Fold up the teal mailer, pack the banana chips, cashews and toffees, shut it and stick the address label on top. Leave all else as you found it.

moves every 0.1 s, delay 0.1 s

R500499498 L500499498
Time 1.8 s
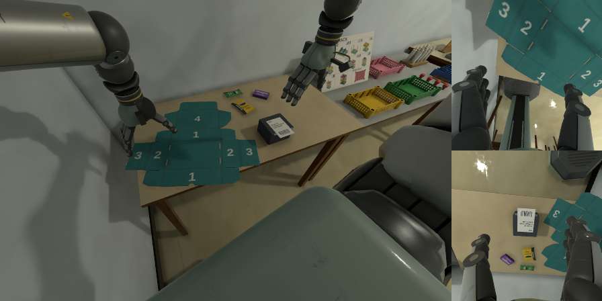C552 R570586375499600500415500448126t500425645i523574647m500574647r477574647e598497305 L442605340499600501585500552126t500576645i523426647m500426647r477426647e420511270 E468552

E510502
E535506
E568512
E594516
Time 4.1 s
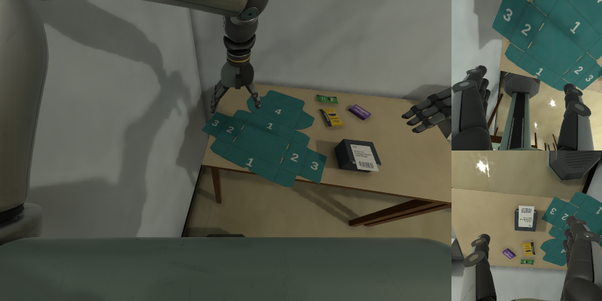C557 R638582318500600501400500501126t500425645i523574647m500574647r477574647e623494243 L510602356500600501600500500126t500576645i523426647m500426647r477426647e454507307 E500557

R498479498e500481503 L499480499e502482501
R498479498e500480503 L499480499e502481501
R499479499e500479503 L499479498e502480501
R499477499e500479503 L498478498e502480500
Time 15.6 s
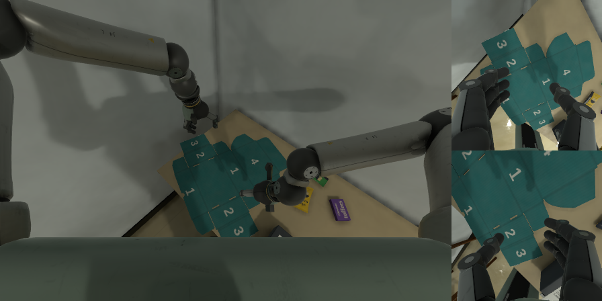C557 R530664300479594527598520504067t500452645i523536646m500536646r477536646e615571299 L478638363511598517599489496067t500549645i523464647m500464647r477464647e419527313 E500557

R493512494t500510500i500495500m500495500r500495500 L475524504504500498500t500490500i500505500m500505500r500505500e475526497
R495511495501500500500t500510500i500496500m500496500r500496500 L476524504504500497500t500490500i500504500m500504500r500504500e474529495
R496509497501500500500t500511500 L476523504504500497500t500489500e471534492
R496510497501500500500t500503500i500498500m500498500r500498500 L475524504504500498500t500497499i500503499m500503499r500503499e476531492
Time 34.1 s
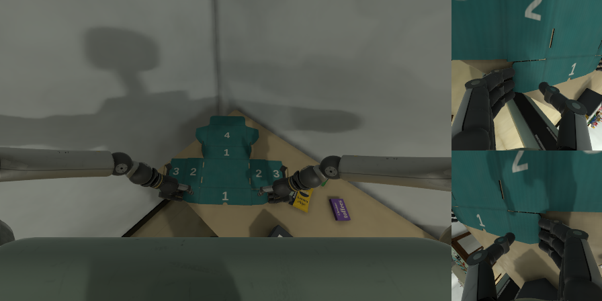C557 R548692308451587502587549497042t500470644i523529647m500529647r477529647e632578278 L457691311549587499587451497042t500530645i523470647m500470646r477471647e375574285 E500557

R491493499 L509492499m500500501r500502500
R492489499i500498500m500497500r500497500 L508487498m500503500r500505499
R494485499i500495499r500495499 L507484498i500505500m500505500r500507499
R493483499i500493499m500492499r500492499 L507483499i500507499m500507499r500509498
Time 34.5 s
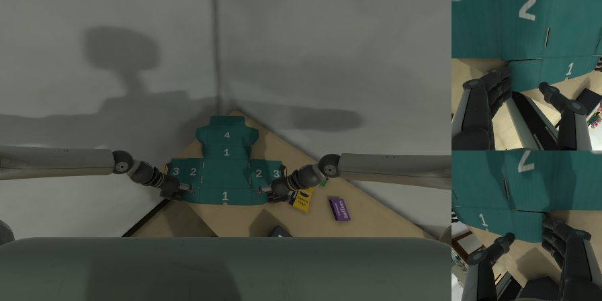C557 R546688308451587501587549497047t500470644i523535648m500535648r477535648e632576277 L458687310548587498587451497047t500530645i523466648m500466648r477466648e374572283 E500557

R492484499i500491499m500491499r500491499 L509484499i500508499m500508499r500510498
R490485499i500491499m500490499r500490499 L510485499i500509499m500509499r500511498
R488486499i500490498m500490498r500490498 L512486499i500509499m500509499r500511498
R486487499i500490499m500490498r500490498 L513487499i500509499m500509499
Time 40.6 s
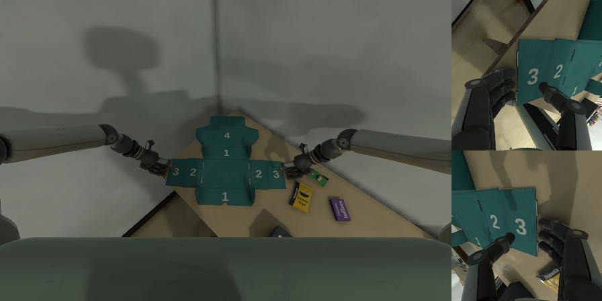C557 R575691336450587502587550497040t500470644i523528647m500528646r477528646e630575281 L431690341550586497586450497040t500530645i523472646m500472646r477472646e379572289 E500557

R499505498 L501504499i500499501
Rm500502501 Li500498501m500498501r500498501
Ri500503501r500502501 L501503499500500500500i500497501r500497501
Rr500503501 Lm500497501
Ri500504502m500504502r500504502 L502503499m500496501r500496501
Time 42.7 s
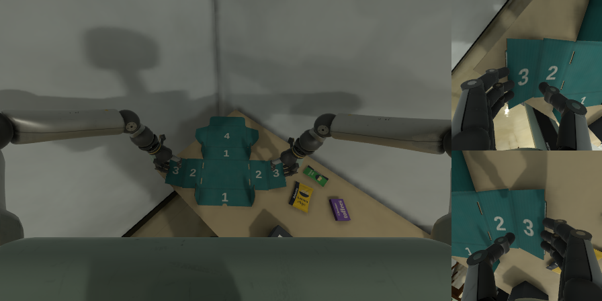C557 R565682336482598501598518496043t500470644i523534647m500531647r477531647e624569291 L441681341519598500598481498040t500530645i523462648m500473646r477473646e385565297 E500557

R482494500499499486500i500484497m500492498r500491498 L517494498500501515500i500522496m500499500r500499500
R482495500500499485500i500483497r500491498 L517495498500502515500i500524496m500497501r500497501
R491495499500499491500i500481497m500500501r500500501 L508494498500502509500i500525494
R507492499500499503500i500480496m500503501r500504501 L493492499500501498500i500526494
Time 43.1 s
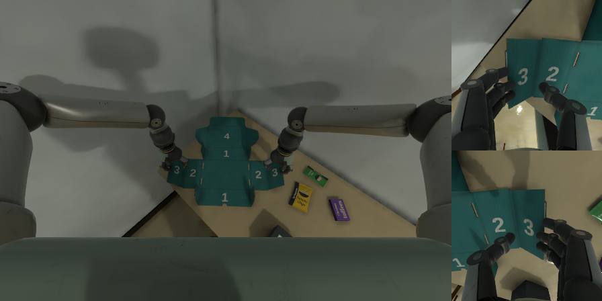C557 R561680336505600500600495495036t500470644i523533647m500524645r477523645e610567303 L445679340495600500600505497040t500530645i523466647m500472647r477473647e399562308 E500557

R520495498500499514500i500480496m500504501r500505501 L480495499499501486500i500524494
R524502498501499522500i500488497 L475502499499501478500i500512497
R526507497501500526500i500506501 L473507499499500474500i500492503
R526509498501500527500i500511502 L473509500500500473500i500486504
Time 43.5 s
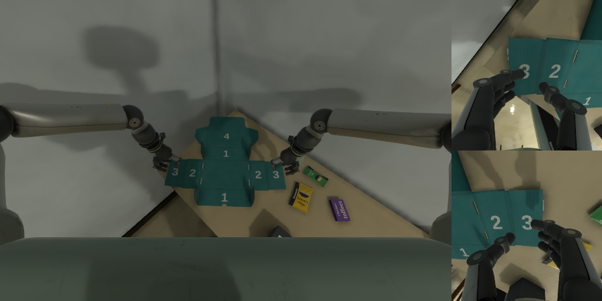C557 R570681335478597501597522496040t500470644i523517644m500527646r477528646e627568288 L436680340522597498597478497040t500530645i523485643m500472647r477472647e382563295 E500557

R521507500501500521500i500511502 L478507501500500479500i500487503
R511503500501500510500 L488503501500500489500
R502500500500500503500i500503501 L498500501
L500500499
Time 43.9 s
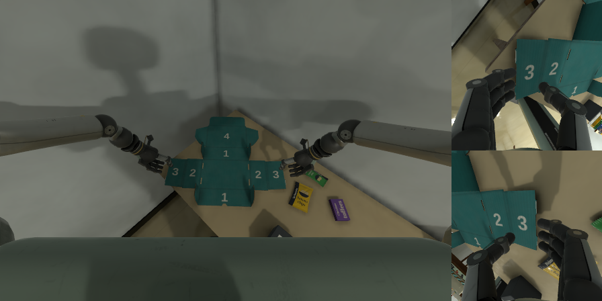C557 R575683336459591501591541497040t500470644i523527646m500528646r477528646e632570281 L431682341541591498591459497040t500530645i523473646m500472647r477472647e377566289 E500557

hold
R500505498 L499504499
R500515498500500501500 L497513500500500499500
R498521498 L497520500
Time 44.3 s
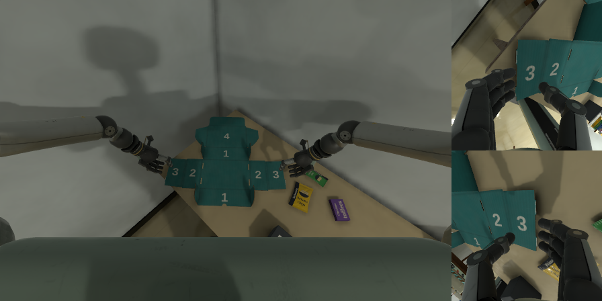C557 R575686335459591501591541497040t500470644i523528646m500528646r477528646e631571282 L430684341542591498591458497040t500530645i523473646m500472647r477472647e378568290 E500557

R496521499501500501500 L501521500500500499500
R491515500t500503500i500497500m500497500r500497500 L507515499501500500500t500497501i500503501m500504500r500504500
R485506499500501499500t500504500i500495500m500496500r500496500 L516505497501500501500t500496501i500504501m500505500r500506500
R483498499500501498500m500496500r500496500 L516498498501500502500t500495500i500504500m500505500
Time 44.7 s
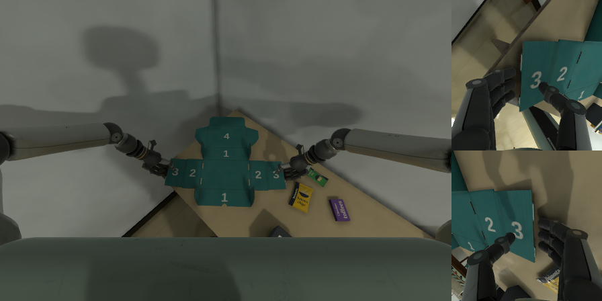C557 R572693335458591502591542497038t500471644i523526646m500527646r477527646e629575283 L432691341542591498591458496038t500529645i523474647m500474647r477474647e380572290 E500557

R490495499500500498500t500504500i500501500m500501500r500501500 L510495498500500502500t500494500i500501500m500505500r500506500
R496495499500500498500t500504500i500502500m500502500r500501500 L505495499500500502500t500494500m500505500r500506500
R498495499500500498500 L503495500t500494500m500505500r500502500
R497495499t500504500 L503495499500500501500t500494500m500506500r500500499
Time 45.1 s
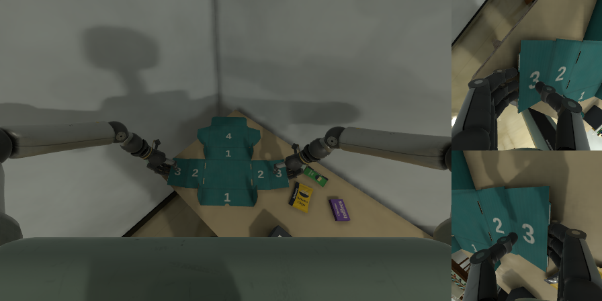C557 R568691335461592501592539496033t500476644i523526647m500526646r477526646e627575285 L436689341539592499592461496025t500522645i523475647m500480647r477480647e381571292 E500557

R497494500500500499500 L503494499500500502500t500494500m500500499
R497495499500500498500t500504500 L503495499t500494500r500499500
R497495499 L503495499500500501500t500494500
R497495499500500498500t500504500 L503495499500500502500t500494500
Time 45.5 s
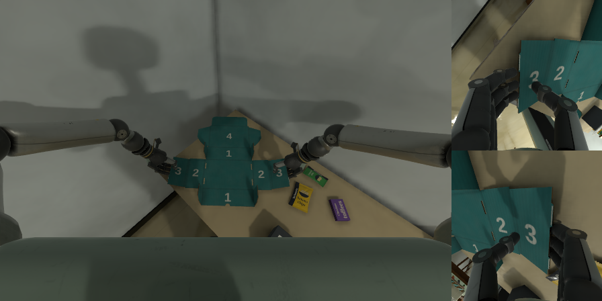C557 R567689335463593501593537496029t500480644i523526647m500527646r477526646e627574285 L437687341537593498593463496019t500516645i523475647m500479646r477478647e381570292 E500557

R497495500 L503495499t500494500m500500501
R496495499500500499500t500504500 L503495499500500501500t500494500m500500501
R497495499500500498500 L503495499500500501500t500494500m500501500
R498496499t500503501 L503496499500500501500t500499499i500502499m500502499r500502499
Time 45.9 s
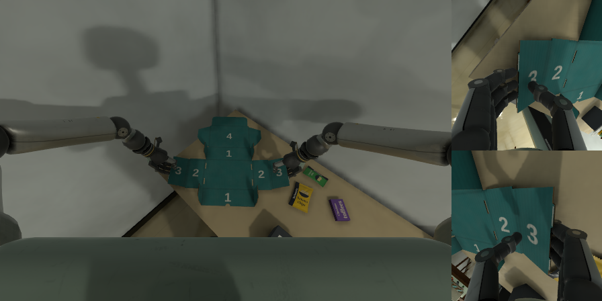C557 R566687335466594501594534496026t500484644i523527647m500527646r477526646e627573286 L438685341535594498594465496014t500509645i523475647m500477647r477478647e381568293 E500557

Rt500503501 Lt500496498i500504499m500504499r500504499
Rt500504500r500500501 Lt500492495i500506498m500506498r500506498
Rt500505500r500500501 Lt500488493i500508498m500509497r500509497
Rt500505500r500499500 Lr500507498
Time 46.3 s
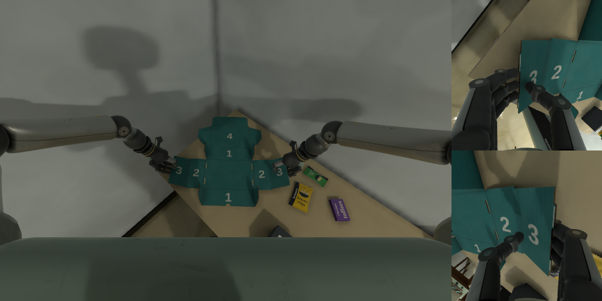C557 R566687335466594501594534496023t500487645i523527647m500527646r477527647e627573286 L438685341534594498594466496006t500504643i523479646m500481646r477481646e381568293 E500557

Rt500505500r500499499 Lt500493497i500505499m500506499r500506499
Rt500505500
Rt500501499i500499500r500498499 Lm500504499r500504499
Rt500505497i500496499m500497499r500495499 Li500503500m500505499r500504499
Rt500509495i500494499m500494499r500493499 Lt500501501i500501500m500503499r500502499
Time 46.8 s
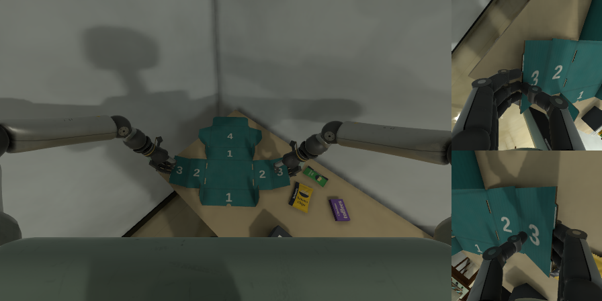C557 R566687335466594501594534496017t500492644i523526647m500527646r477526646e627573286 L438685341534594498594466496000t500498640i523483645m500485645r477485645e382568293 E500557

Rt500511494i500492498m500493498r500492498 Lt500505503i500499500m500500501r500500501
Li500499500
Rt500506497i500495499m500495499r500494499 Lt500503502
Rt500504499
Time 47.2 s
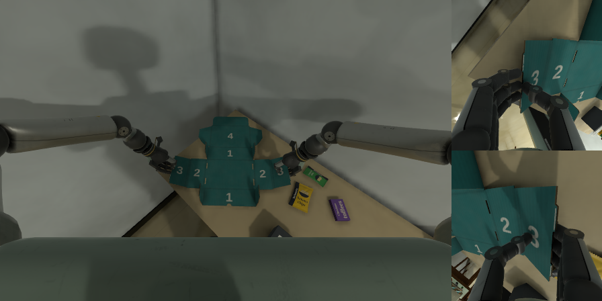C557 R566687335466594501594534496001t500502639i523520645m500520645r477520645e627573286 L438685341534594498594465496000t500502642i523482645m500484646r477484646e381568293 E500557

R501499499 L499500498t500505502i500498501m500499500r500499500
R503499499t500504499i500496499m500497500r500495499 L498500498500500498500t500516503i500494501m500493500r500493500
R505499499t500505498m500496500 L497500498500500497500t500523502i500491501m500489500r500489500
R505500499r500495499 L497500498500500497500t500523501m500490500r500489500
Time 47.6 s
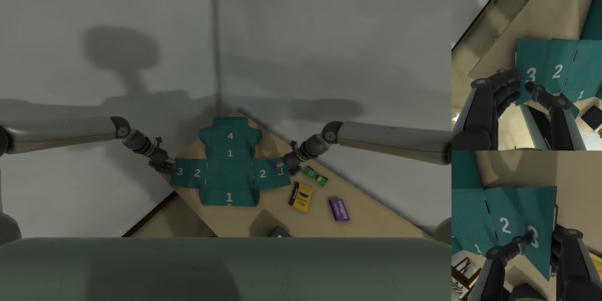C557 R567687335466594501594534496000t500502640i523519645m500519645r477519645e627573286 L438685340536593498593464496011t500510644i523479646m500481646r477481646e381569293 E500557

R505500499i500496499 L498500498500500497500i500495500
R505500499t500506497r500495499 L498500498500500497500m500497500
R505499499m500496499 L498504499500499497500
R505499499 L498509499
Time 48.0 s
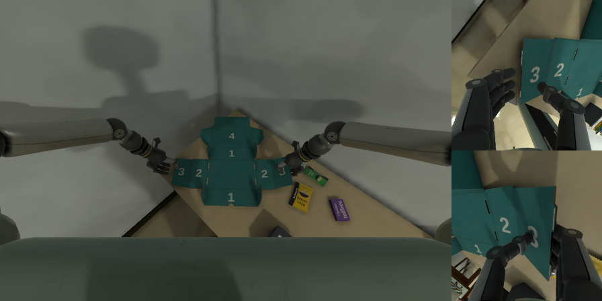C557 R569687335466594501594534496000t500502640i523519645m500519646r477519646e628572285 L437686340540592498591460497038t500528645i523473646m500473646r477472646e380569291 E500557

R505500499i500496499r500494499 L498512499501500499500
R505500499 L499512499
L499508499500500499500
hold
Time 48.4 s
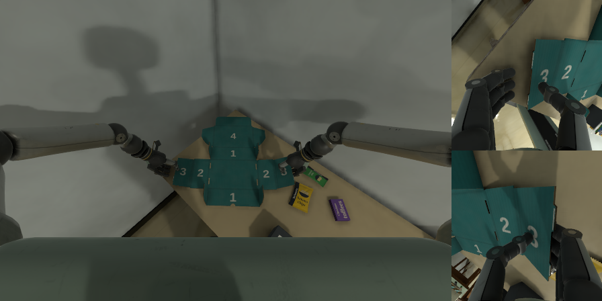C557 R571687335466594501594534496000t500502641i523519645m500519646r477518646e628572284 L436691340542591498591458497039t500529645i523472646m500472646r477472646e381573291 E500557

L500500499
R500499499
hold
R497499501 L500499502500500499500
R493499503 L500500505500500498500
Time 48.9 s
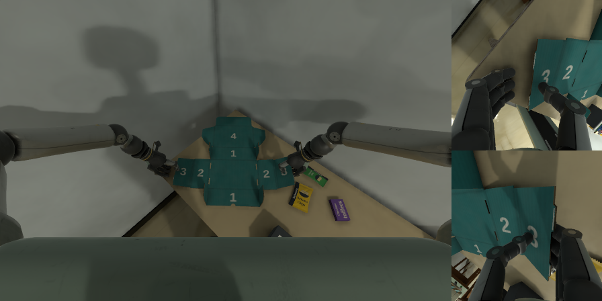C557 R570687335466594501594534496000t500502641i523519645m500519646r477518646e628572285 L436691341543590498590457497039t500529645i523472646m500472646r477472646e381573292 E500557

R491499504 L500501506500500497500
R490499504 L500501506500500496500
R490499504 L503500504
R491499504 L508500501
